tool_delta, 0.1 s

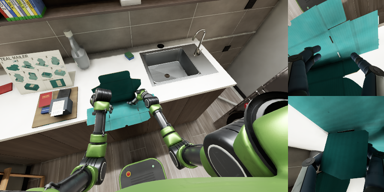R -105 799 524, -75 61 26, -18 19 -96, 55, tips 0 -15 147, 12 57 146, -12 56 146. L -277 750 384, 4 100 8, -97 2 22, 76, tips 0 47 145, 12 -46 147, -12 -46 146. Base. Camera 1743, 0 83 55, 100 0 0

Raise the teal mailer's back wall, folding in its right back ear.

R511504509503501498485t500505499i500495502m500500500 L500501501500500500501t500500501i500500500m500500499 B500500500
